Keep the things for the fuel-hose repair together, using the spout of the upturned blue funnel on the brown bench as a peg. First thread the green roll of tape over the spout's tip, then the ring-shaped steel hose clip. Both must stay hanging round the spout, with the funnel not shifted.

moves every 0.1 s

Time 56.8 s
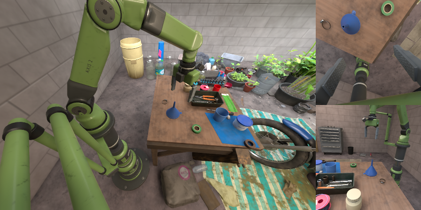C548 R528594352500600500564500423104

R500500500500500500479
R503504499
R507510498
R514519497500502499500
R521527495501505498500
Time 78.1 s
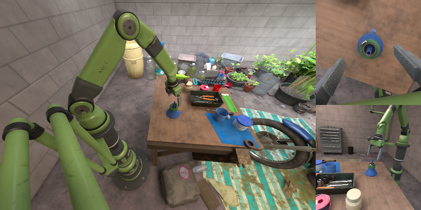C548 R527627378521597512550500413104

R482472490
R483481491
R487487493
hold
R497498499
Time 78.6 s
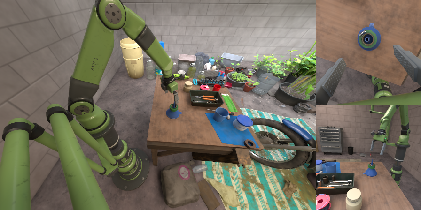C548 R520620375521597512549500413104

hold
R500500500
hold
hold
hold
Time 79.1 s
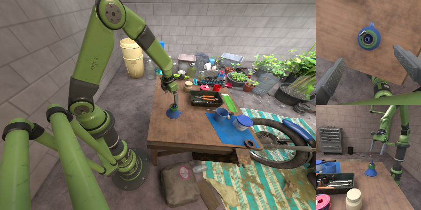C548 R520620375521597512549500413104

hold
hold
hold
hold
hold
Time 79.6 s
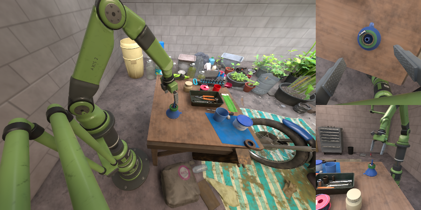C548 R520620375521597512549500413104

done
